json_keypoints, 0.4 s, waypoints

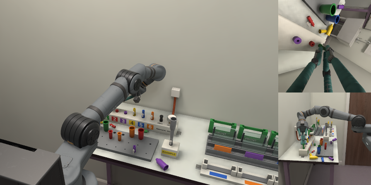R 647 94 913, -21 73 -65, -93 6 37, 15. Base. Camera -390 -394 1641, 82 27 -50, 32 -95 2
{"arm": {"points": [672.3, 6.2, 990.2, 663.0, 93.1, 906.2, 630.5, 95.2, 919.3]}, "base": [0.0, 0.0, 0.000]}

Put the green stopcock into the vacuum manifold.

{"arm": {"points": [673.2, 8.1, 974.5, 656.3, 93.0, 890.8, 637.8, 94.3, 898.2]}, "base": [-0.1, 0.0, 0.000]}
